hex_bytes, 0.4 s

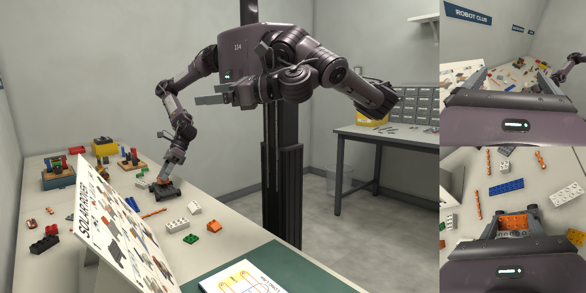R -243 367 1001, -47 74 -48, -44 27 85, 62. L -26 44 702, -92 7 38, 37 -16 92, 110. Base. Camera 1233, -1 25 97, 100 6 0

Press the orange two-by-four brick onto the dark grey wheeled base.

7F57EC81480080080085F7FE7FA7FD800800800000800800800
